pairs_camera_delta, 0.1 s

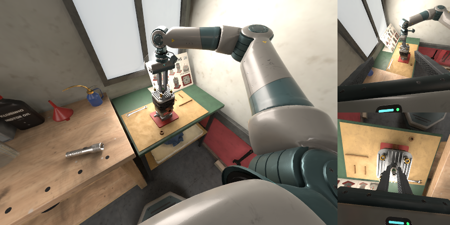R -34 -137 659, 0 69 73, -84 39 -37, 20. L -363 -173 151, 45 -17 88, 85 40 -36, 128. Base. Head -24 47. Camera 644, 0 -68 -73

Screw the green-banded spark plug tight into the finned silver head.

R: position x=+0 y=+0 z=+0 rotation rx=-0.1 ry=+7.9 rz=+8.4 grip=-7 | L: position x=+0 y=+0 z=+0 rotation rx=+0.1 ry=-0.1 rz=+0.0 | base forward=+0 left=+0 turn_left=+0.0
